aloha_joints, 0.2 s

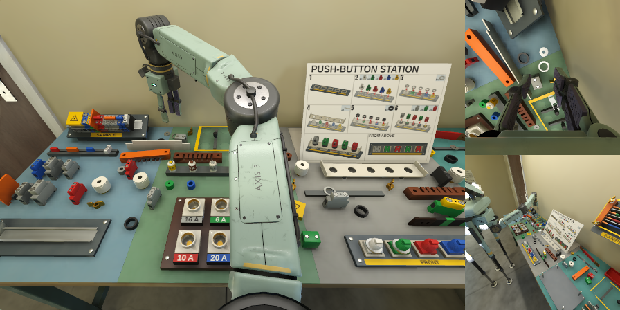R joints -15 109 -92 52 -73 96 -19, 712 455 107, 2 7 -100, 100 -4 1, 42. Torso joints 570. Base. Camera 232 31 484, 67 27 -69, 38 -93 0
[-0.262, 1.898, -1.610, 0.915, -1.276, 1.669, -0.335, 0.35, 0.570, 0.000, 0.000, 0.000]

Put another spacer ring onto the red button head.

[-0.263, 1.884, -1.617, 0.917, -1.283, 1.655, -0.337, 0.35, 0.570, 0.000, 0.000, 0.000]
